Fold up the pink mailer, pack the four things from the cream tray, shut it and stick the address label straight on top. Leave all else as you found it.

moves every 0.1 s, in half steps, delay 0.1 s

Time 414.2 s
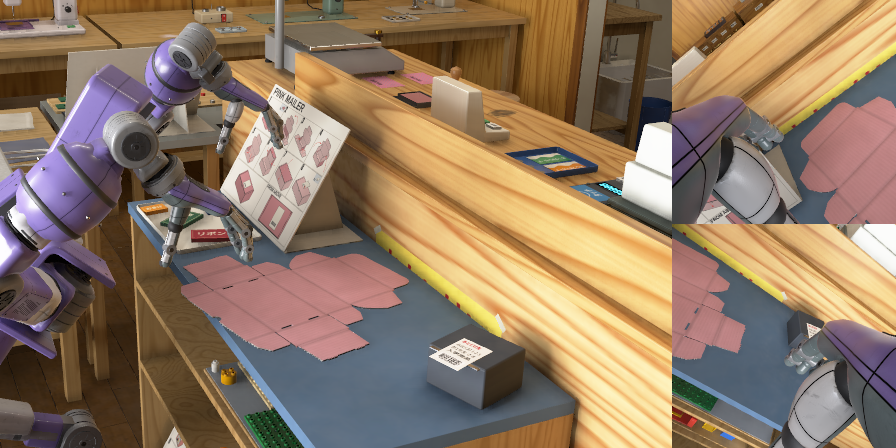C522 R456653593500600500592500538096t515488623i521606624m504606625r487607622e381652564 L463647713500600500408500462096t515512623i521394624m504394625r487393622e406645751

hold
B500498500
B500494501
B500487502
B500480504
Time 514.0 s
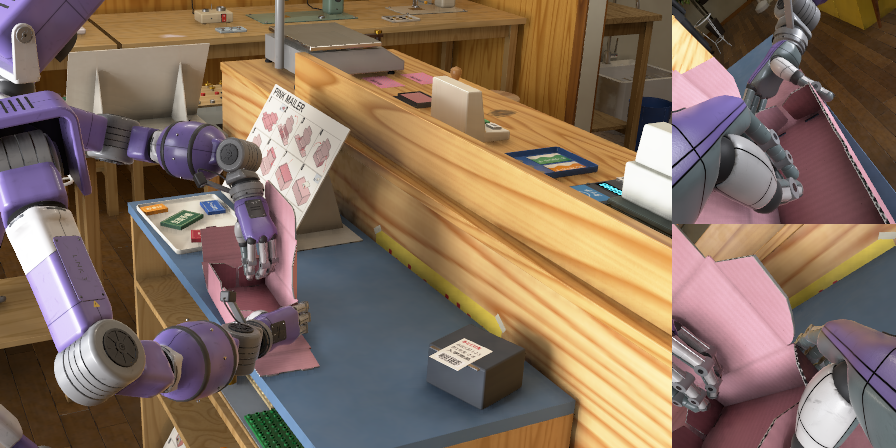C522 R475708653466531589594500535096t500481618i522621614m503619623r486619617e426673545 L466694680500600500457500590002t518461625i521445625m504443626r487445622e392649736

Rt493506500i500498501m500499500r500499501 L468436574488496493500m500502500
Rt495505500m502492503r501492504 L464462589480494490500
L464486596473490486500
L465498594469490484500
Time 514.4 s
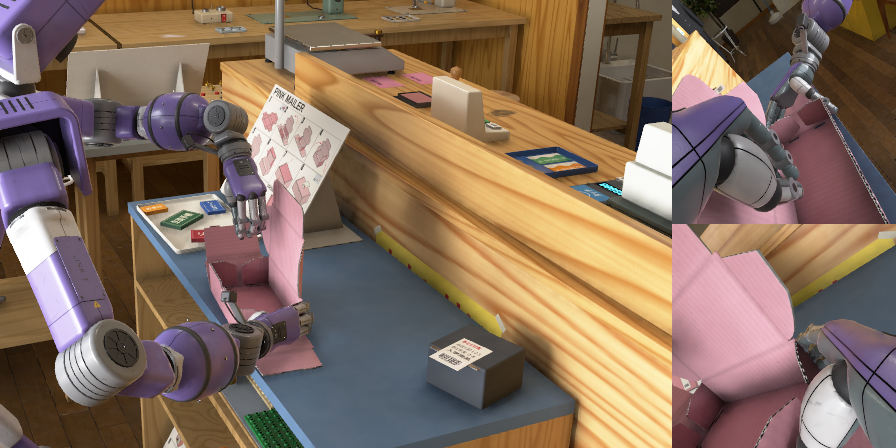C522 R475708653466531589594500535096t495483617i522622614m502621622r485621616e427673545 L461683693505600493455509589001t518461625i521445625m504445625r487445622e382647743

L465506594468488483500
Rt495507501m502492503r502494503 L466510593468490483500e422512513
Rt493508501m503489505r503491504 L466516593468490483500
Rt492510500m503487505r503488505 L466522593469490481500
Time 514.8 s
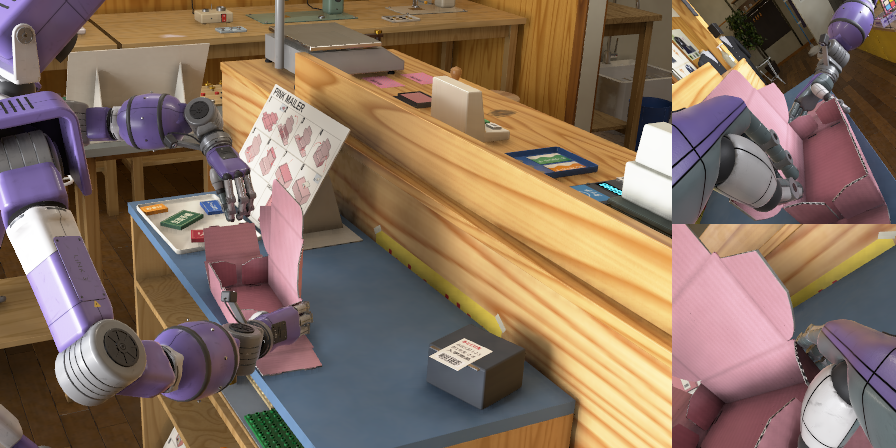C522 R475708653466531589594500535096t494483617i522621615m504617623r487618618e427673545 L454683714520593469451536579000t518461625i521445625m504446625r487445622e360651748

Rt492511500i500499501m502486504r502488505 L464530589470490480500
Rt493512500m500488502r500489504 L467528581473490482500
Rm498492500r497492502 L480520552483492489500
hold
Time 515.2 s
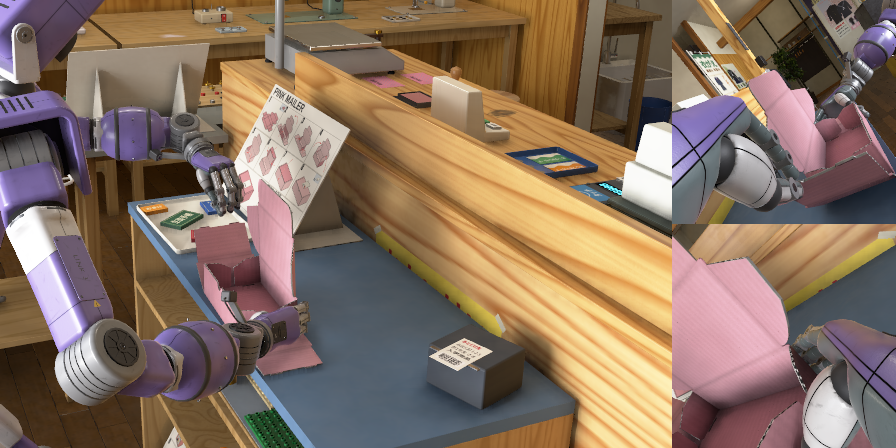C522 R475708653466531589594500535096t489482614i522620616m506611626r489612621e427672545 L447687731535582454452558566000t518461625i521445625m504446625r487445622e354656747

L500502500
hold
Lt497502500i500498500m500497500r500498500
Lt497508500i500492500m500492500r501493500
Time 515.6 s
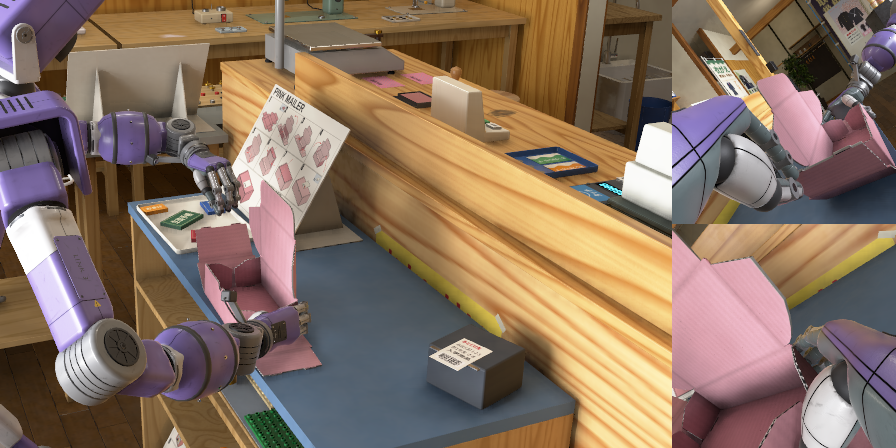C522 R475708653466531589594500535096t489483614i522619616m504612625r486613620e427672545 L447688731535581453452559565000t518461625i521445625m504446625r487445622e354656747

Lt497512500i500487500m500486500r501488500
Lt499517499i500483500m500484500r500484500
Lt500517499i500482500m500483500r500483500
Lt500519500i500482500m500483500r500481500
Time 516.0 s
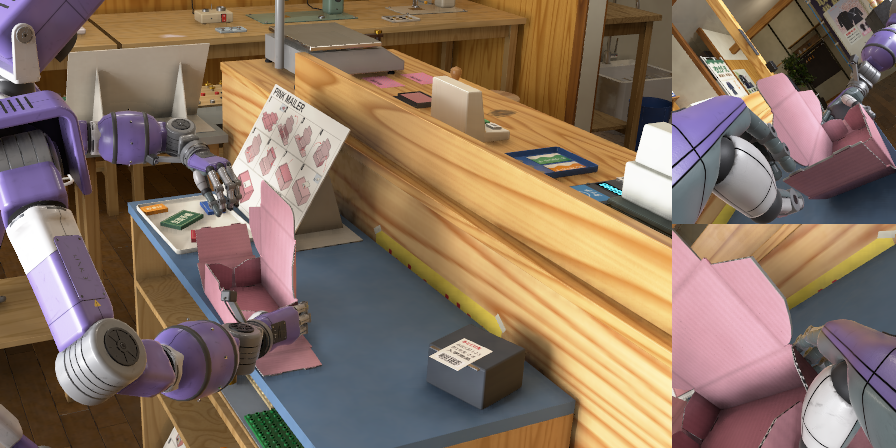C522 R475708653466531589594500535096t489483614i522619616m504612625r486613620e427672545 L447688731535581453452559565030t515475624i521430625m504430625r488430622e354656747

Lt500517500i500482500m500487500r500486501
Lt500517500i500483500m500486500r500486500
Lt500518500i500483500m500483501r500483500
Lt500514500i499487500m500483500r500484499
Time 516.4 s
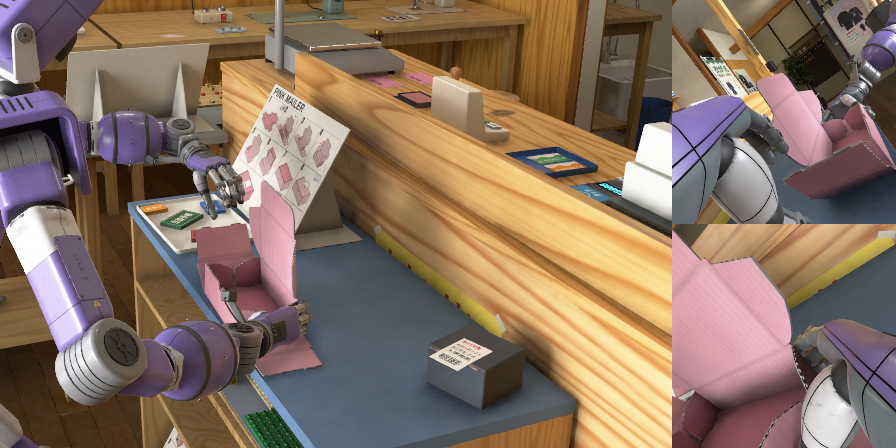C522 R475708653466531589594500535096t489483614i522619616m504612625r486613620e427672545 L447688731535581453452559565073t515497625i522407626m504411626r488410622e354656747

Lt500509499m500486499
Lt500506498i500496499m500492499r500493499
Lr500495500
hold
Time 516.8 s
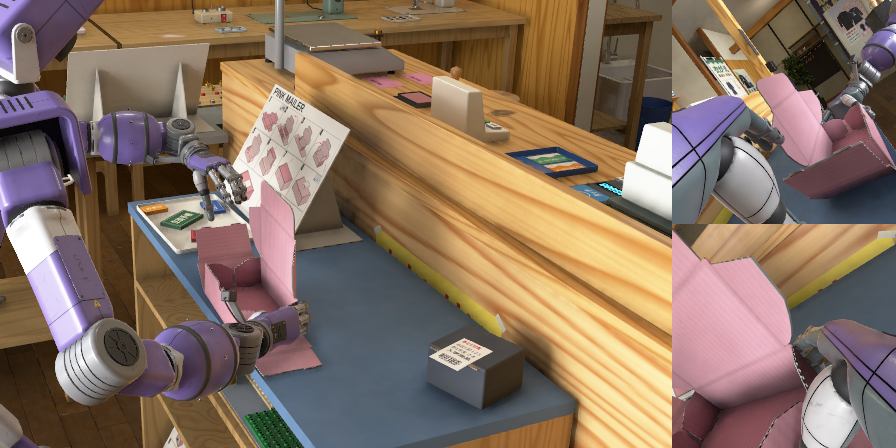C522 R475708653466531589594500535096t489483614i522619616m504612625r486613620e427672545 L447688731535581453452559565096t515510624i521397625m504394625r488395621e354656747

hold
hold
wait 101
L480530500497496498500t500491502i500503501m500504500r500504500
L459560501494492495500t500485502i500509501m500509500r500509500e458516493
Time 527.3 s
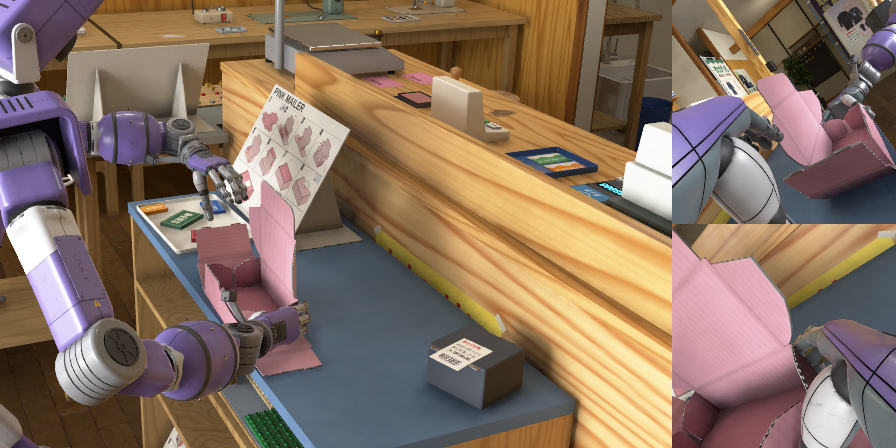C522 R475708653466531589594500535096t489483614i522619616m504612625r486613620e427672545 L447688731535581453452559565096t515512623i521395624m504394625r487393622e352656746

L446576501492490494500t500484501i500511501m500512500r500512500
L453566499492492494500t500488500i500512500m500512500r500511500
L485538473492500494500t500497500i500510500m500512500r500512500
L516508447494508495500t500497500i500504500m500505500r500505500
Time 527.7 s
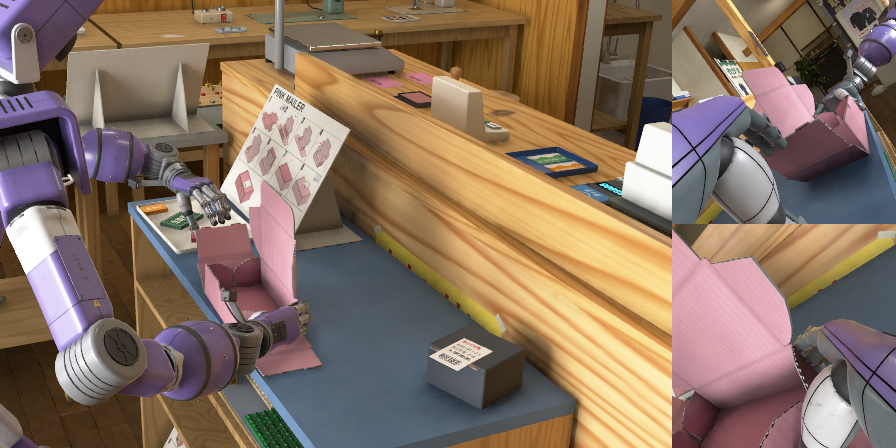C522 R475708653466531589594500535096t489483614i522619616m504612625r486613620e427672545 L437702731541577451451564559071t515494624i521409626m504408625r488407622e344661743

L534490430494510495500i500504500m500505500r500505500
L533484432495508496500t500493500i500501500m500499500e518512493
L530484432495504496500t501483499i500507500m500503500e512510494
L530484429495502496500t501472496i499513499m500507499e510512490
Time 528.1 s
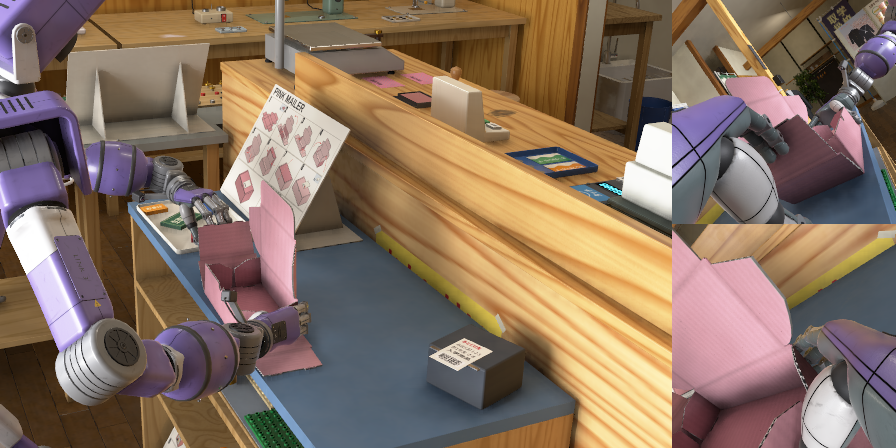C522 R475708653466531589594500535096t489483614i522619616m504612625r486613620e427672544 L443699717541573445457568559062t515490625i521413626m504413625r488413622e348664742

L529492426495500496500t500505500i500500499m500501500e513518487
Rm500505499r501505498 L532500423i500495500e517520485
Rm500506499r502507497 L532512423m501493501e522522484
Ri501497502m500506500r502508497 L531518428505502504500m501494501
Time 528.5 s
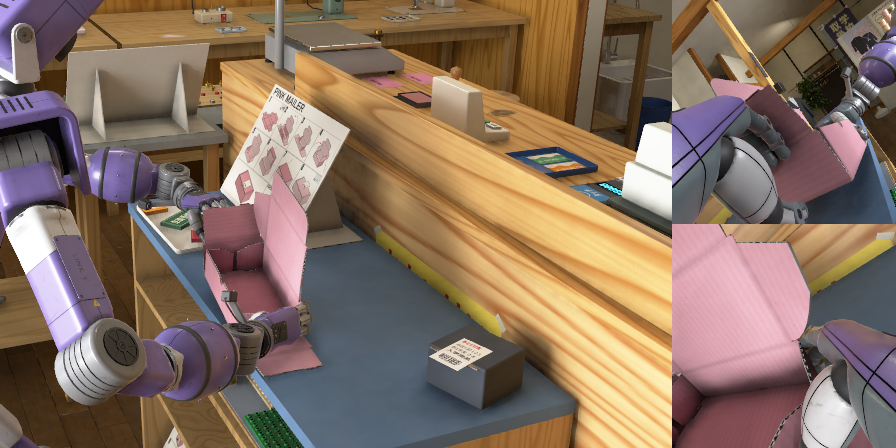C522 R476708652467531589594500535096t487483614i521623614m504616624r486616618e427672544 L449698703542571444458571557055t515488625i521418625m504417625r488414622e351668739

Rt500508503i501492505m500502501 L529518446513506510500i501495501
Rt501509503i501492505m500496502r501498501 L526512467522512514500i501488501
Rm501488503r499494502 L524512473528514519500i501482501m500490503
L524514473531514522500i501479500m500486503
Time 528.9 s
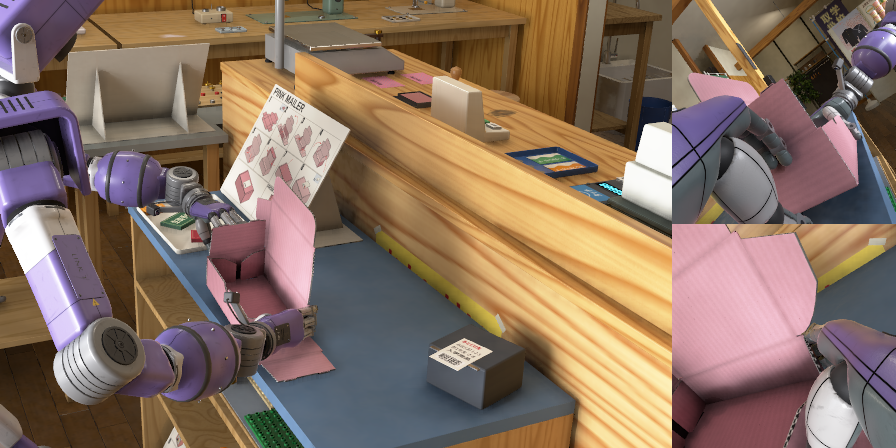C522 R478708650469532589594500533096t481486612i520628610m503621623r488621616e427671543 L454700697536578449456562565051t515492625i521428625m504424623r488417621e358665741

Rr499492503 L520516470531512522500i500476500m500483504r500496500
Rr499488505 L517518468530510523500i500472500m500480504r500494501
Rr499486506 L513518467532506525500i500469499m499477504r500493501
L511516466531504522500i501466498m499475503r499491501e548470507
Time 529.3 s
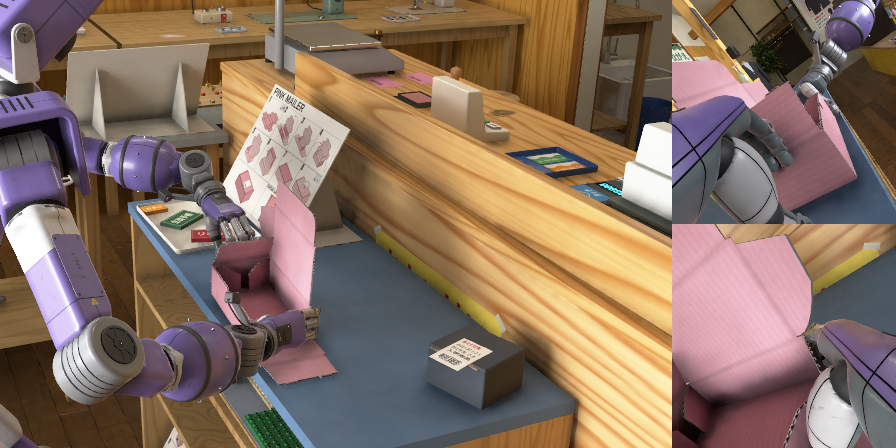C522 R479708649470533589595500532096t480486611i520628610m503619622r486620616e427671543 L456702697524590463453544577049t515492625i521429625m504426623r488419621e363661743

Rr500487506 L510512465519504515500i501464497m499472503r499490501e539480502
Li501461496m499470502r500489501
L507510468i501458495m499468502r500488501
R503500500500500500500 L503500500500500500500t500494500i502463496m499473503r500495501
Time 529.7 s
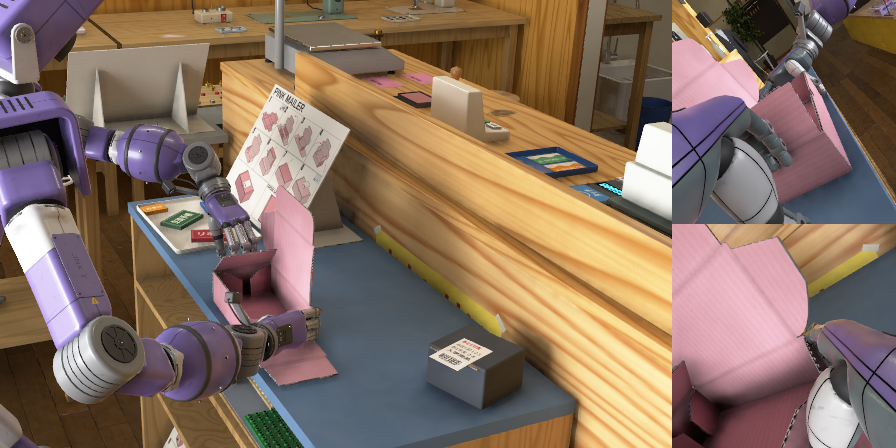C522 R479708648470534589595500532096t480486611i520628610m503619622r485620616e427670542 L456703698517596476450529582050t515492625i520428625m504425624r487418621e367656745

Li502463495m499473503
R494502511 Lr500504500
Rr501496501 Li502483496m500492500r500507500
Rr501494502 Li502485497m500494500
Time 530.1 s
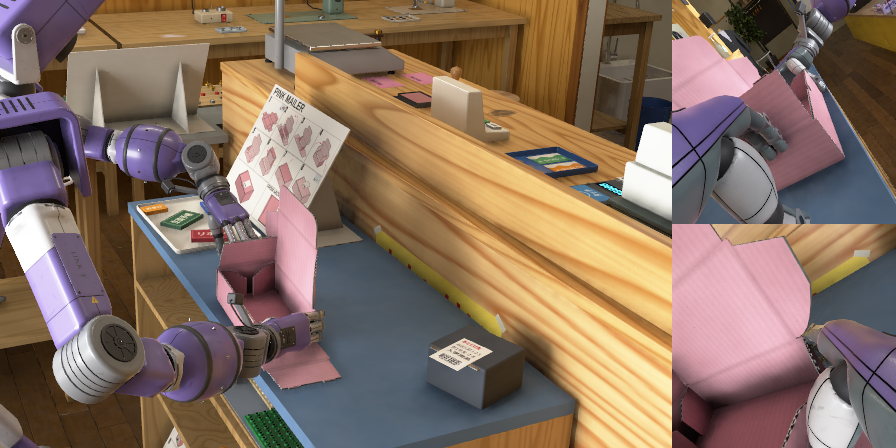C522 R481708646472535589595500530096t481485611i520626612m504617623r486618618e427670541 L456703699518595476450530581063t515486625i521409625m503408627r487415622e366655745

Rr501492503 Li502488498m500497500r500504499
Rr501489505 Li501490499m500499500
Rr500486506 Li501491499m500501499
R487500517 Li501491499m500502499
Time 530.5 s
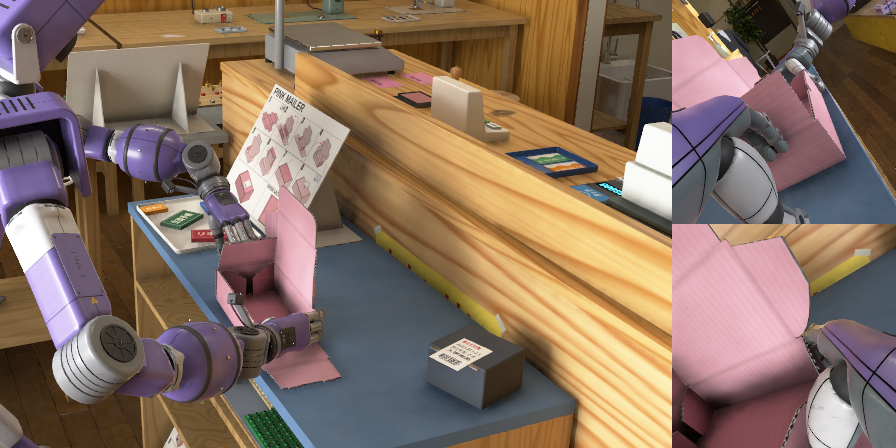C522 R481708646472535589595500530096t481485612i521625612m504617623r487618617e427670541 L456703699518596476450529581059t515486625i521413625m504412627r487420621e366656745

Li501491499m500502499
Li501491500m500501500
Li501491500m500500499
Lm500500499
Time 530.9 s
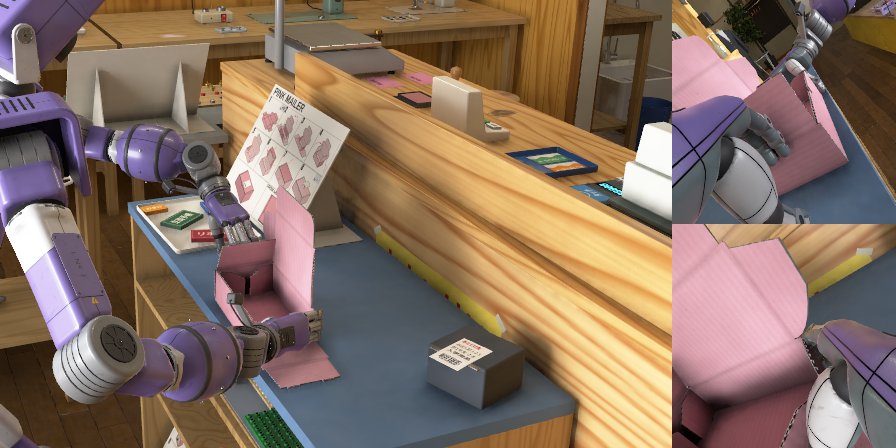C522 R480708647471535589595500530096t482485612i521625613m504616624r487617618e427670542 L456703698517596476450529581053t515486625i521418625m504418626r487420621e366656745

Li500490500
hold
Lm500498501
L502502494i500489499
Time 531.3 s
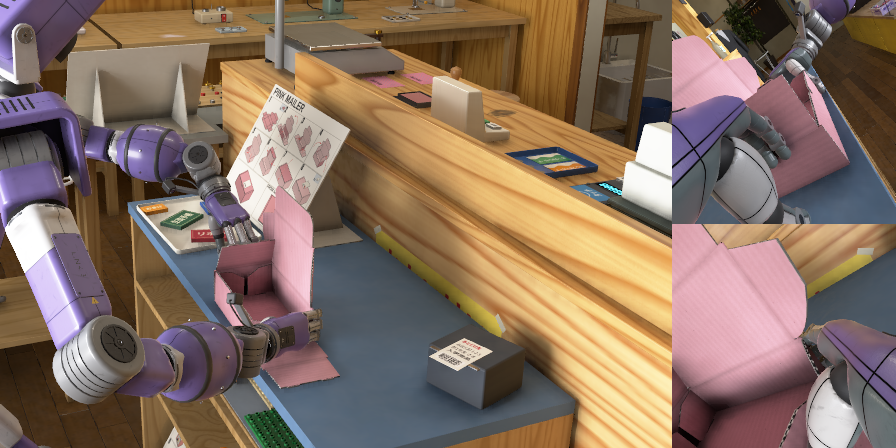C522 R480709647471535589595500531096t482485612i521624613m504616624r487617618e427670542 L456703698517596476450529582051t515486625i521420626m504421625r487420621e367656745

hold
hold
hold
L499496489490498497500
